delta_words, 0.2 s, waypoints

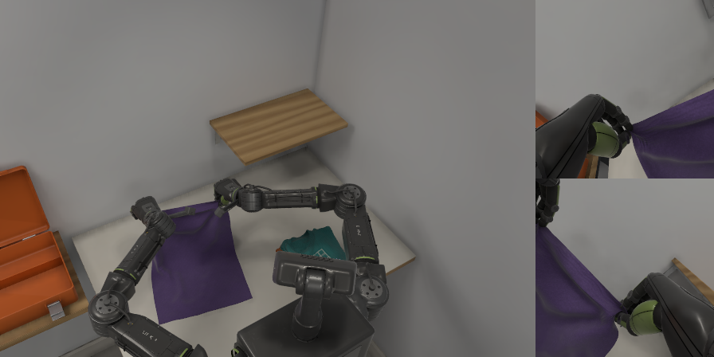R -107 1234 1150, -21 94 29, -56 -35 75, 0, tips 16 39 125, 21 51 126, 4 46 125, -13 47 122, -28 49 110. L -328 1228 1069, -20 92 33, 47 39 -79, 0, tips 14 -46 121, 22 -57 125, 4 -55 123, -13 -53 122, -28 -55 109. Base. Camera 1429, 3 70 72, 100 -5 0

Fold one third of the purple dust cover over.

R left 2 down 17 away 9 tipaway 1 tipleft 1t501522491i499486495m501495497r500500500l500500500 L left 3 down 18 away 9 tipaway 1 cw 1t503491495i498509497m500501500r500500500l500500500 B500500500
